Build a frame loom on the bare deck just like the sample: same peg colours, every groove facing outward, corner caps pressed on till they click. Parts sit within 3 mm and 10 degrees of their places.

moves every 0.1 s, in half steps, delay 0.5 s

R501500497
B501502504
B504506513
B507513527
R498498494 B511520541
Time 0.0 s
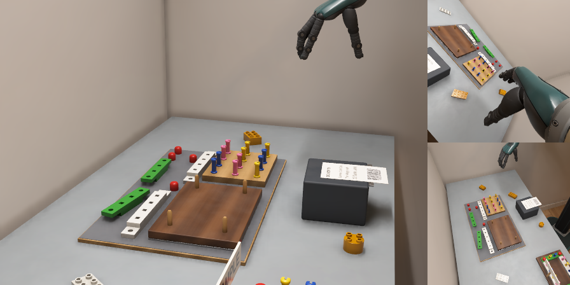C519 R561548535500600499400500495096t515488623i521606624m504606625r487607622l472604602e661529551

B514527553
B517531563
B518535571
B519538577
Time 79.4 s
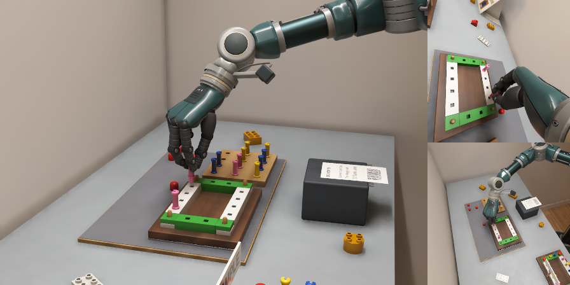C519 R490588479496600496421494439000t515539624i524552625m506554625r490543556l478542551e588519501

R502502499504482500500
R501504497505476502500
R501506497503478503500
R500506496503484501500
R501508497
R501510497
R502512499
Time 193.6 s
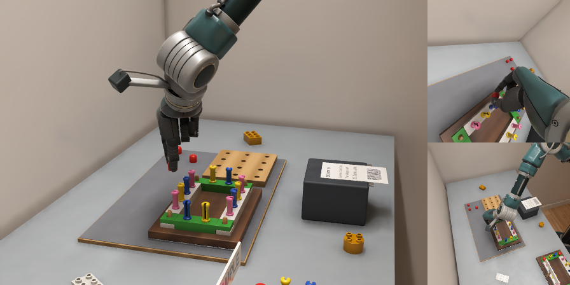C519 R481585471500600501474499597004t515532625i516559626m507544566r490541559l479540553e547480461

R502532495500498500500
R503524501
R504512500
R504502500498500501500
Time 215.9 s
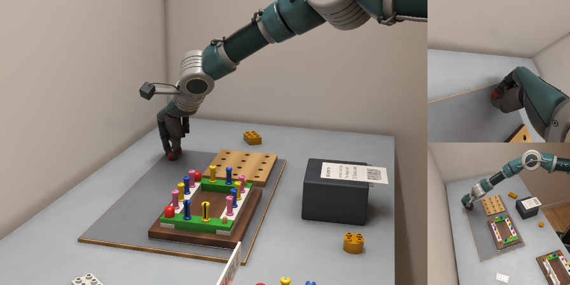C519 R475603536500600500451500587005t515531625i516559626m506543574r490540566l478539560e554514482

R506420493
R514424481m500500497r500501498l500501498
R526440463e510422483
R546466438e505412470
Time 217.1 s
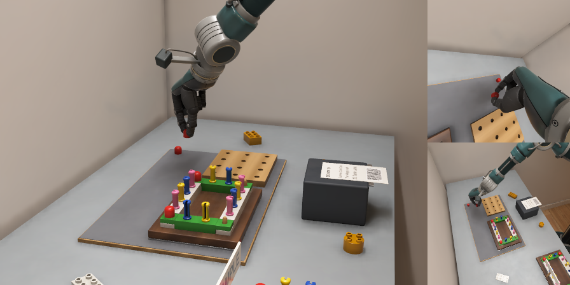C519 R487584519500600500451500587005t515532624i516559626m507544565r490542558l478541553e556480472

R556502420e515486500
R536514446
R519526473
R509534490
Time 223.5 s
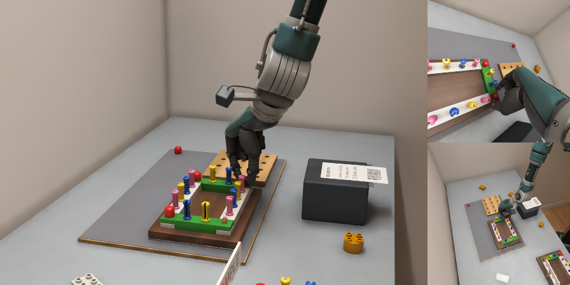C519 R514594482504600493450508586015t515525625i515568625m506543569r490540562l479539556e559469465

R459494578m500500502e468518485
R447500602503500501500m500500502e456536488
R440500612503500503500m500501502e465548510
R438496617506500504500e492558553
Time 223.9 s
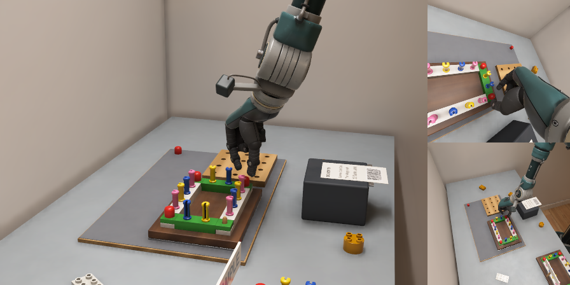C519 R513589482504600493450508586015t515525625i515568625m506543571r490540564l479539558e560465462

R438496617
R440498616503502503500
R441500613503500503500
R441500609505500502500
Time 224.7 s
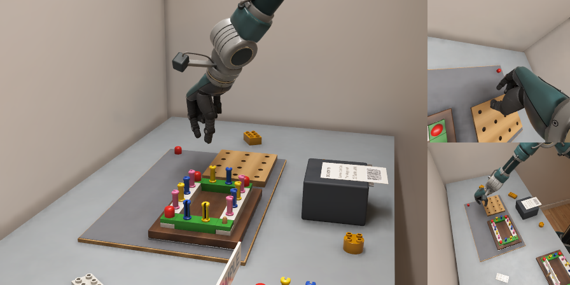C519 R492586521502600497450504587015t515525625i515568625m507543574r490540566l479539559e557480473

R498544510
R504548498
R503540497
R503524497
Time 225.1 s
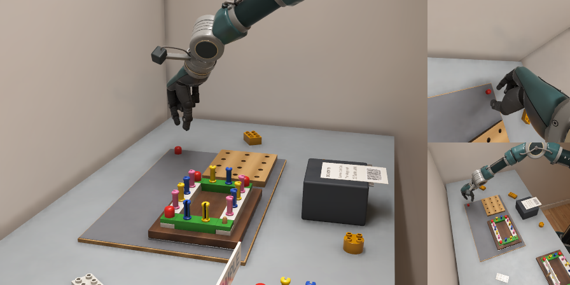C519 R480587543501600499450501587015t515525625i515568625m507543574r490540566l479539559e558501483

hold
hold
hold
hold
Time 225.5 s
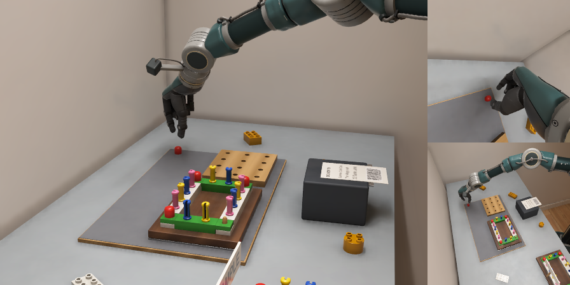C519 R478594547501600500450500587015t515525625i515568625m507543574r490540566l479539559e556513483

hold
R505496496
R506496493
hold
R506496493
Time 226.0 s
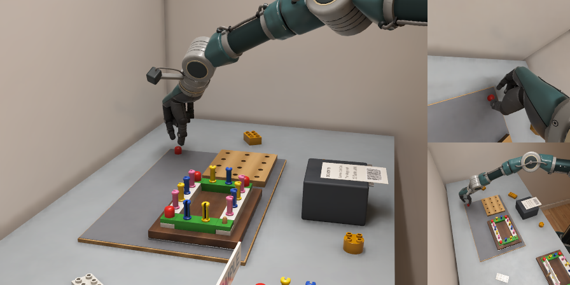C519 R478598547500600500451500587015t515525625i515568625m507543574r490540566l479539559e555516483

hold
hold
R505508496
R505518496
R505526496
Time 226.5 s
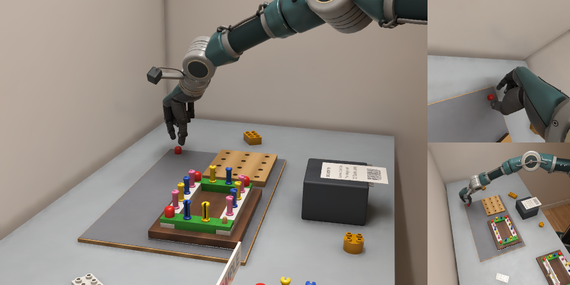C519 R478597547500600500451500587015t515525625i515568625m507543574r490540566l479539559e555515483

R505524496
R505518496
hold
hold
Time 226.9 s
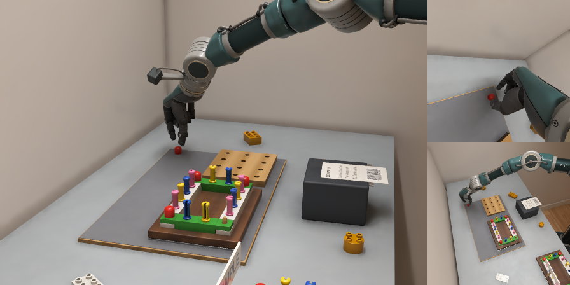C519 R478598547500600500451500587015t515525625i515568625m507543574r490540566l479539559e555515483

hold
Rt500506500i500495500
hold
Rt500505500i501495500
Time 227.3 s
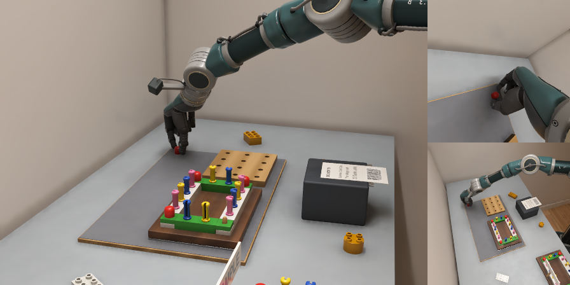C519 R478603547500600500451500587015t515525625i515568625m507543574r490540566l479539559e555519483

Rt500505500i501494500
Rt500505500
Rt500505500i500494500
Rt500504498i500496498
Rt501507497i501492497m500500497r500500497l500501498
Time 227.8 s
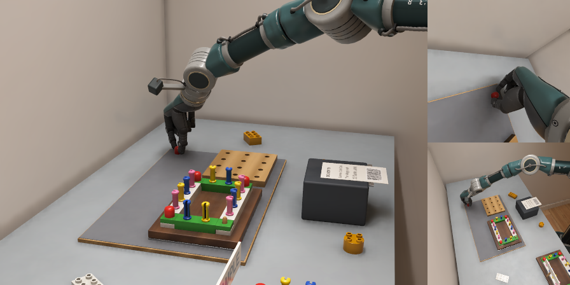C519 R478603547500600500451500587008t515530625i515564626m507543574r490540566l479539559e555520483

R505488496l501500497
R505470496t500509498i501492498m500500497r500500497l501500497
R503444497m500500497r500500497l501500498
R504422494m500500497r500500497l500500498
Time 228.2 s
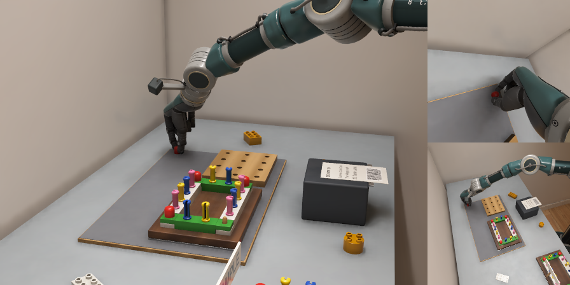C519 R478603547500600500451500587004t515533625i515561626m507544574r490540566l479539559e555520483

R507418480
R513434458500498500500t501508498m500500497r500501497l500501498
R521460426e508412482
R529482397m500500497
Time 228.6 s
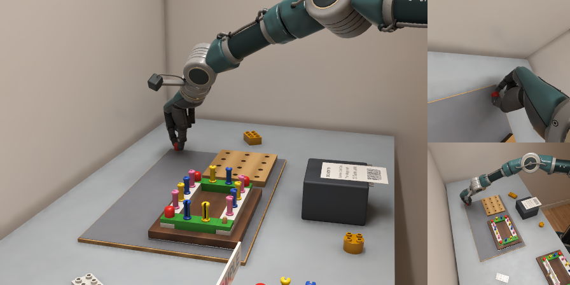C519 R478599547500600500451500587004t515533624i515560626m507544571r490540563l479539556e555517483

R535494375500500500500m500500497r500501499l500501499
R535500366
R537500365
R537500365
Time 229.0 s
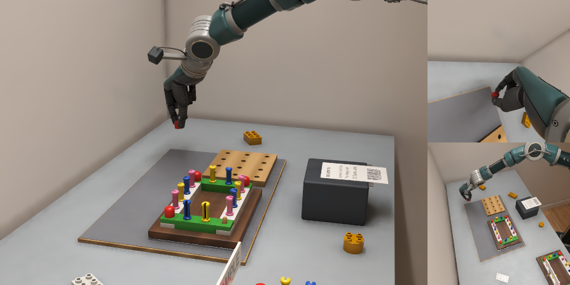C519 R480585541500600500450500587004t514534625i515560626m507544567r490540559l479540554e558502483

R538500367e482452432
R538500367e489462442
R536500368e495470457
R536500368e501478471
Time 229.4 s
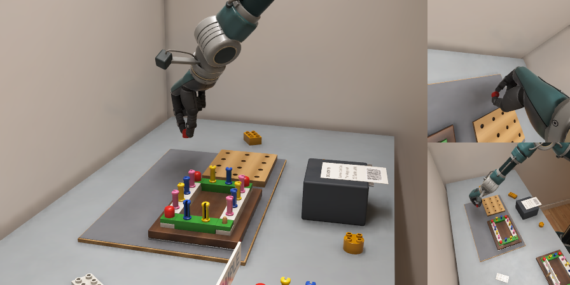C519 R486584516500600501450499587004t514534625i515560626m507544564r490541558l478541552e556481472

R536500368e506490498
R538500367e507504517
R536498372e500514522
R534500380
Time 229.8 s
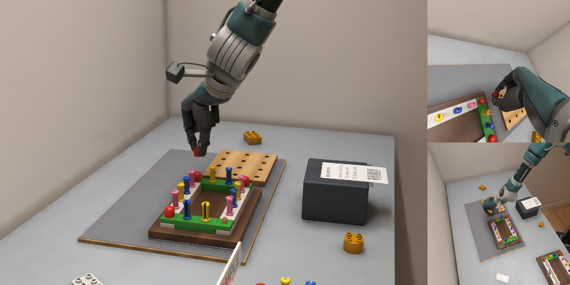C519 R493584489500600501450499587004t514534625i515560626m507544564r490542558l478541552e552469457

R528506400
R519518431500500500500
R511528465
R506532489
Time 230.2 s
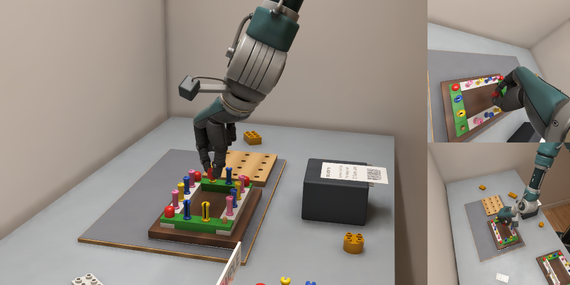C519 R500585462500600500450500587004t514534625i515560626m507544564r490542558l478541552e554466455

R504526498
hold
R502502499
hold
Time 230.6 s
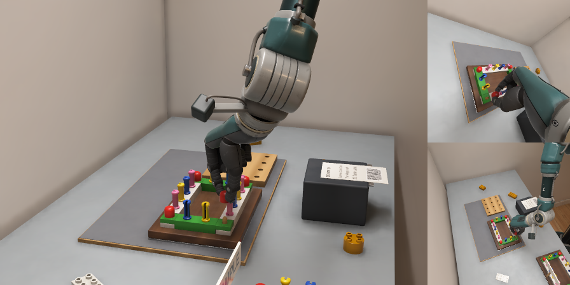C519 R504587444500600501450499587004t514534625i515560626m507544564r490542558l478541552e550469453

hold
Rt502508498r499501499
hold
R503500503
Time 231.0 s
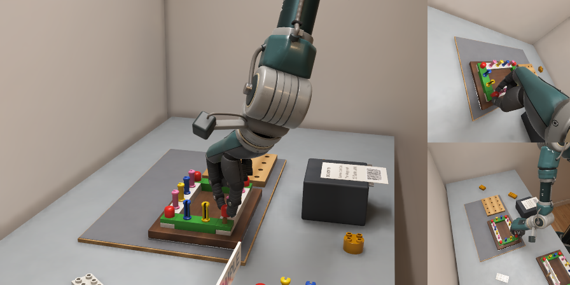C519 R504591443500600500450500587004t514534625i515560626m507544564r490542558l478541552e547474454

hold
hold
R502498499
hold
hold
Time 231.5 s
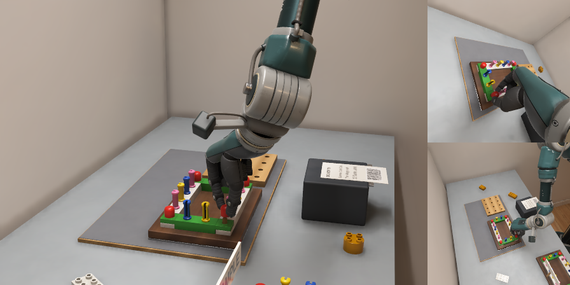C519 R504591443500600500450500587004t515533625i515560626m507544564r490542557l478541552e547474454

R500502500
R500506500e494506496
R500510500
R502510499
R502510499
R503508501
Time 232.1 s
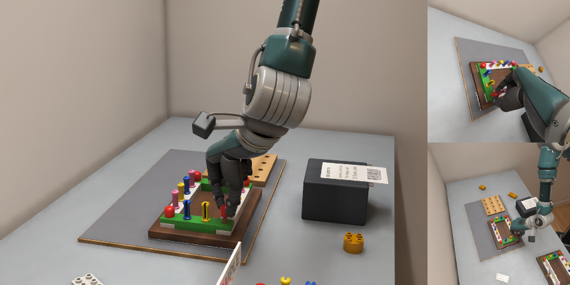C519 R504592444500600500450500587004t515533625i515560626m507544564r490542557l478541552e547474454

hold
hold
hold
R502500499t501516495i502485495m500500501r500500501
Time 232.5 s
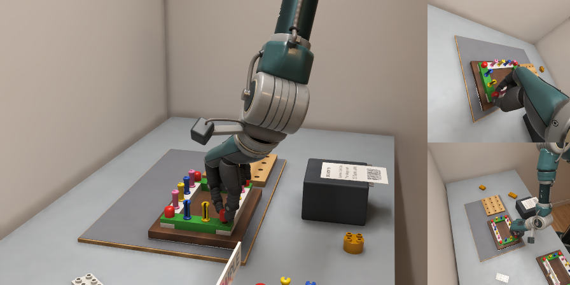C519 R504594444500600500450500587004t515533625i515560626m507544564r490542557l478541552e546475453

R502502499t503526490i505475489
Rt504531486i506470485m500501500r500500499
R504504498t504531486m500501499l500501499
R502508499r500501498
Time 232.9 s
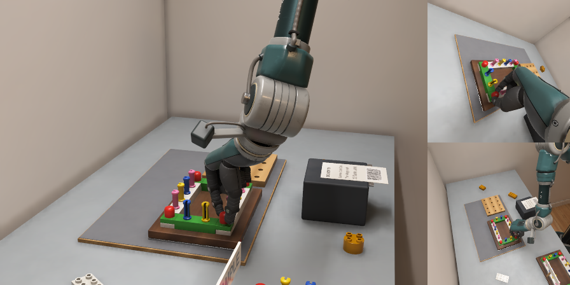C519 R504595444500600500450500587004t515533625i515560626m507544564r490542557l478541552e545476454

R503510501m500500499
R503514501
R503514501
R503514501
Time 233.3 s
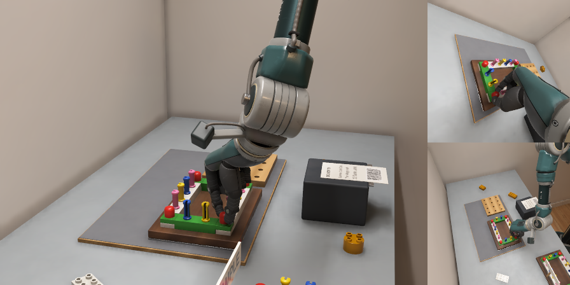C519 R504595444500600500450500587002t515534624i516559625m507545564r490542558l478541552e545477454

R503512501
R503506501
R504498500
R504494500
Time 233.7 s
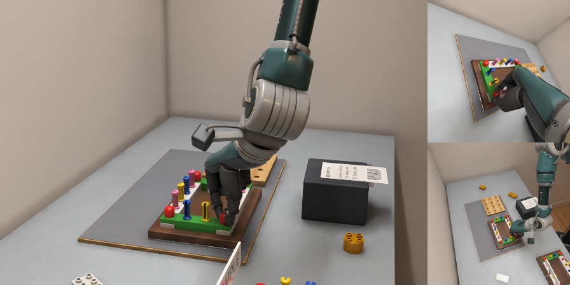C519 R504596444499600501450499587002t515535624i516559625m507545563r490543556l478542551e544478454

R504492500
R504492498
hold
hold
R504498500
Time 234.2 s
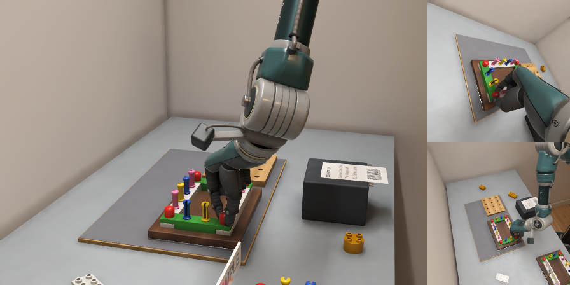C519 R504595444500600500450500587003t515534624i516559625m507545563r490543556l478542551e545477454

hold
hold
hold
Rt502520493i503482493
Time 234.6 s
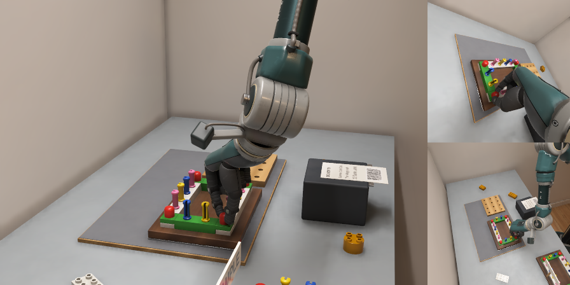C519 R504595444500600500450500587003t515534624i516559625m507545563r490543556l478542551e545477454

Rt500503499i500497499
Rt500499500i500501500
Rt500499500i500501500
Rt500498500i500501500
Rt500498500i500502500
Rt500492500i500507500m500500502r500499502l500499502
Rt500489500i500513500m500497504r500498504l500499503
Rt500490500i500510500m499499507r500497504l501498505
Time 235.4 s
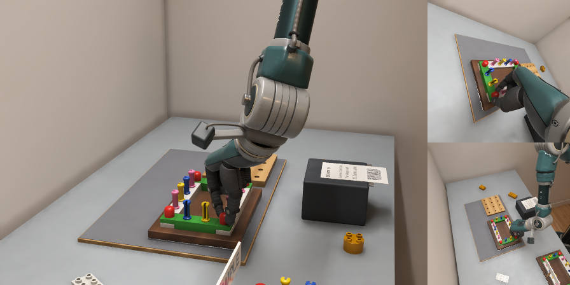C519 R504595444500600500450500587005t515533625i515561625m507545563r490543556l478542551e545477454

Rm499500506r500499505l500500503
Rm500501506r500500504l501498503
Rm500500504r500500504l501499503
Ri499500500r500500502l501499503
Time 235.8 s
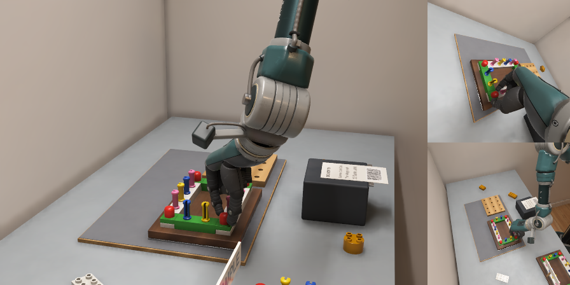C519 R504595444500600500450500587013t515527625i516566626m507545565r490542558l478541552e545477454

Rr500500502
R502492499
R502474499
R503458501
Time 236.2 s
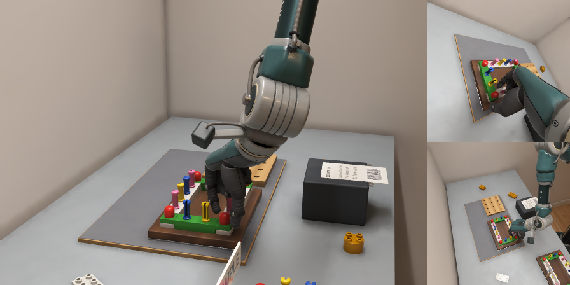C519 R504595444500600500450500587025t515519625i516574626m506543573r490540564l479539558e545477454

R508448508
R517442519
R527432539e564450530
R536424554e584452550
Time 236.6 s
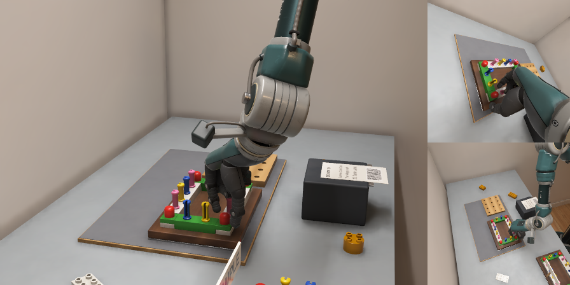C519 R504594444500600500450500587025t515519625i515574626m506543574r490540566l479539559e545477454

R540420564e599462567
R537426558e600478569
R528446542e578494558
R519468525e548504538
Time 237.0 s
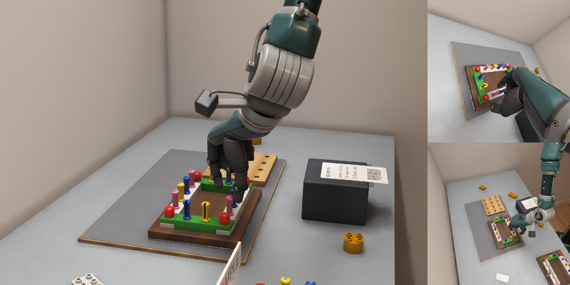C519 R506583446500600500450500587025t515519625i515574626m506543574r490540566l479539559e552469455

R508484510e521504519
hold
hold
hold
